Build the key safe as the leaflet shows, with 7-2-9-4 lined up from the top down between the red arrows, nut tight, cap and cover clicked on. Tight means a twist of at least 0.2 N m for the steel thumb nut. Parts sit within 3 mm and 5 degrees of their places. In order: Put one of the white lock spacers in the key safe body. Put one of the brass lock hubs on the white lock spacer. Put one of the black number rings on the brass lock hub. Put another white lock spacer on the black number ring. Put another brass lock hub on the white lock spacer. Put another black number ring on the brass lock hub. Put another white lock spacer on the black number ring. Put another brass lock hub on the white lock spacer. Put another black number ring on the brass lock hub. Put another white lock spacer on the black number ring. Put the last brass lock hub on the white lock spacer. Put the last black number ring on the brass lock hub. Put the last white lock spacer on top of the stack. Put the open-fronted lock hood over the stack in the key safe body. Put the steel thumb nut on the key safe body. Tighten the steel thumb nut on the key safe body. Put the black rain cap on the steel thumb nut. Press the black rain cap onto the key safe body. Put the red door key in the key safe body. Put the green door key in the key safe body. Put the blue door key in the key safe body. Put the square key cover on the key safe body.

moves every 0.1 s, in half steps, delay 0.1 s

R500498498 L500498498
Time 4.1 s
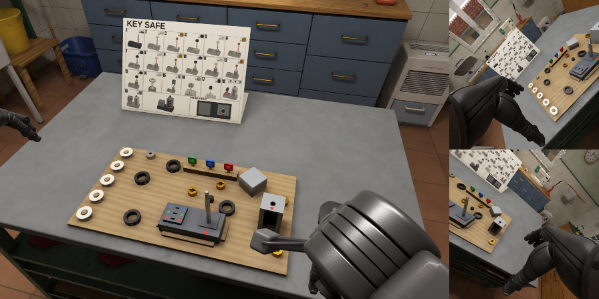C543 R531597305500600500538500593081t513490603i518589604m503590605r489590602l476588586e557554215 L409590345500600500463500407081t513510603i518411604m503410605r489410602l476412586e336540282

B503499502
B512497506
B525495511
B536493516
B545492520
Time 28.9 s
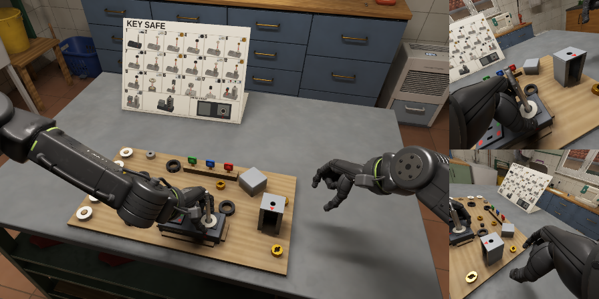C543 R548625351460591492481500598030t513510605i513569605m506536562r492534556l482533550e583572259 L489645351536593490476499403028t512488604i513433605m505463561r492466553l482467547e399578350

L498482498r500500502
L496462498r500500502l501501502
L496436498e488456497
L496410502500502500500e485434491
Re500498502 L495390507500504498500e479422486
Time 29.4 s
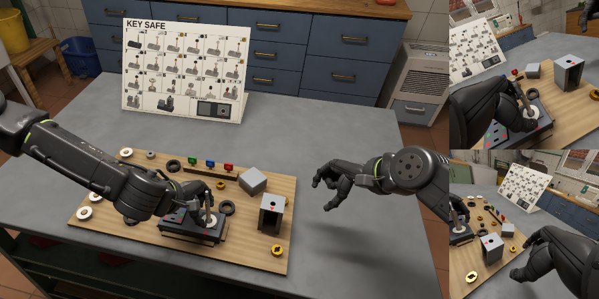C543 R548625351460591492481500598030t513510605i513569605m506536562r492534556l482533550e583572259 L489638351537593490476499403027t512488604i513433605m505464562r492466555l482468550e398574350

L488398521500512498500e458436484
L480424542500524496500e440458482
L470476563497536494500e434494484
R496500498 L464534582497544492500e439524490
L460578588497548492500
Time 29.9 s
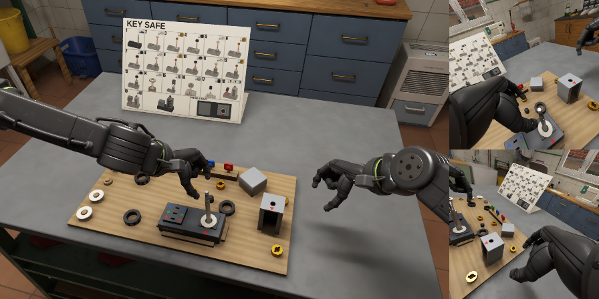C543 R548625351460591492481500598030t513510605i513569605m506536562r492534556l482533550e583572259 L485625360536591482459499409027t512488604i513433605m505464562r492466555l482468550e386564346

L460606588497548492500
L463608578497544492500e501540506
L469594569499536492500e505558508
L475570553501524494500
L483546534502516496500
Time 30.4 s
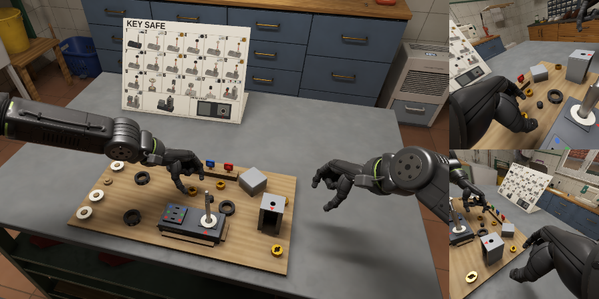C543 R548625351460591492481500598030t513510605i513569605m506536562r492534556l482533550e583572259 L478644376533589469433499425027t512488604i513433605m505464562r492466555l482468550e384574347

L490526517
hold
L496506500
hold
hold
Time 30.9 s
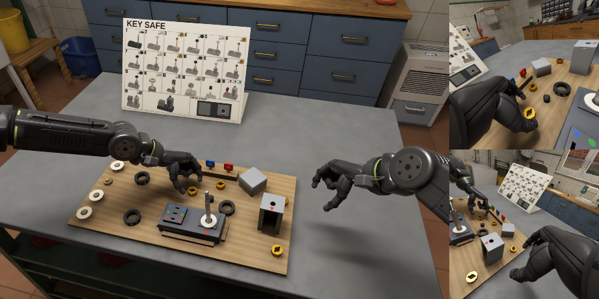C543 R548625351460591492481500598030t513510605i513569605m506536562r492534556l482533550e583572259 L477648378533589468431500428027t512488604i513433605m505464562r492466555l482468550e384579347

hold
L498498498500492500500t500497500i499503500
L498498496500484500500i500502500e506478501
L495498494500470500500t500493499i500507499m500500499r500500499l500499499e500484500
L497500490500458500500t500497500i500503500m500499500r499500500l500499500
L497498492500444500500t500496500i500504500
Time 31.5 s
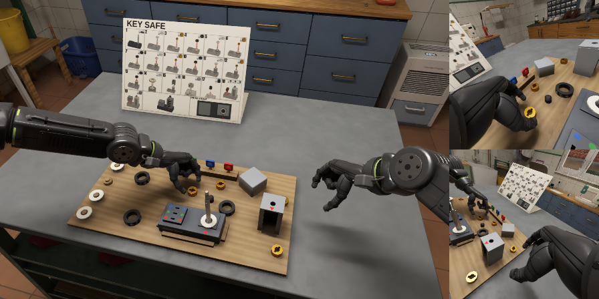C543 R548625351460591492481500598030t513510605i513569605m506536562r492534556l482533550e583572259 L477648378535589471437500423023t512485604i513436605m505464562r492466555l482467550e384577347

L497498494500434500500t500501501i500499501r500500501l500500501
L498496498502428500500t500501500e491556495
L498496498504428498500t500501500i500499500
L500496496504430498500
L499498494502434498500e533530507
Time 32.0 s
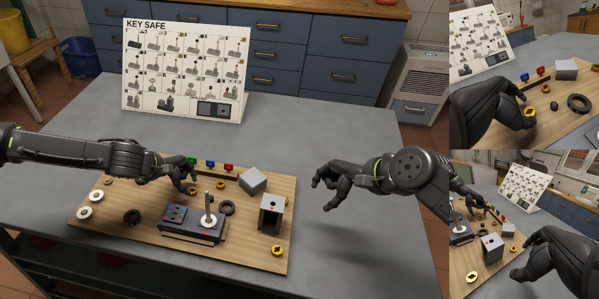C543 R548625351460591492481500598030t513510605i513569605m506536562r492534556l482533550e583572259 L477648378544589489477499403021t512484604i513437606m505463562r492466556l482467550e381587346

L499498494500446500500
L499500494500460500500e533504509
L500500496500476500500
hold
hold
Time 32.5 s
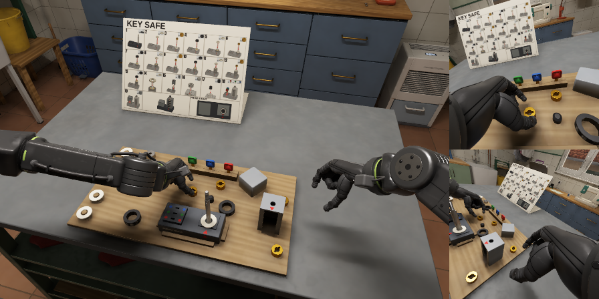C543 R548625351460591492481500598030t513510605i513569605m506536562r492534556l482533550e583572259 L477648377546589506513500401021t512484604i513438605m505463562r492466556l482467550e387590347

hold
hold
L498504498
L498510498
L498518498
L498524498
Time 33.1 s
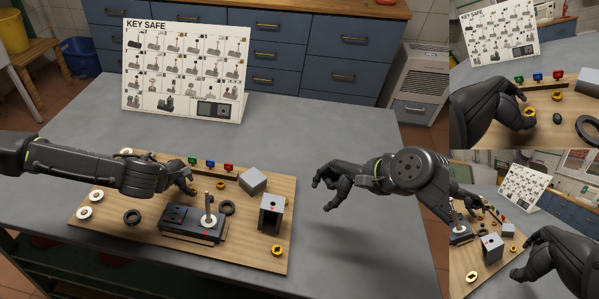C543 R548625351460591492481500598030t513510605i513569605m506536562r492534556l482533550e583572259 L477649377545589507515500401021t512484604i513438605m505463562r492466556l482467550e387591347

L498524498
L498520498
hold
L498506498
hold
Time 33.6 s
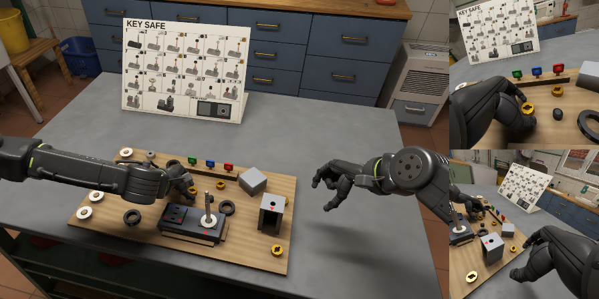C543 R548625351460591492481500598030t513510605i513569605m506536562r492534556l482533550e583572259 L477653377545589507515500401021t512484604i513438605m505463562r492466556l482467550e388594347

hold
hold
Lt500497500i500503500
Lt500492500i500508500
Lt500495500i500506500
Lt501494499i501506499m500500499r500500499l500500499
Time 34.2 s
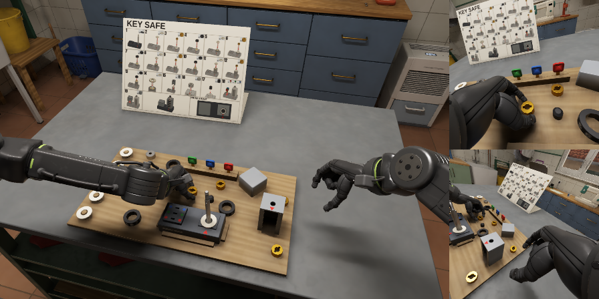C543 R548625351460591492481500598030t513510605i513569605m506536562r492534556l482533550e583572259 L477654377545589507515500401015t512479604i513442605m505463562r492466556l482467550e388594347

Lt501489497i501511497m500500497r500500497l500500498
Lt501485496i502514496
Lm500500497l501500498
L498494498i502513496m500500497r500500498l501499498e506488503
L498488498500502500500r500500498e504484504
